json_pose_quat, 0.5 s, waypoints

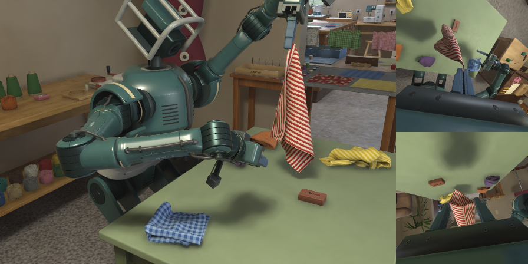R 475 -181 958, 0 83 -55, -100 -1 -1, 57. L 471 34 1215, 3 -37 -93, 17 -91 37, 2. Base. Camera 849 -977 1362, -52 78 -35, 83 55 -2
{"right": {"position": [0.475, -0.181, 0.958], "rotation": [0.336, -0.627, 0.619, 0.332], "gripper": 0.057}, "left": {"position": [0.471, 0.034, 1.215], "rotation": [0.189, 0.978, 0.089, -0.004], "gripper": 0.002}, "base": [0.000, 0.000, 0.000]}

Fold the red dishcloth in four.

{"right": {"position": [0.493, -0.115, 0.975], "rotation": [0.324, -0.661, 0.556, 0.386], "gripper": 0.049}, "left": {"position": [0.472, 0.034, 1.215], "rotation": [0.189, 0.978, 0.088, -0.004], "gripper": 0.000}}
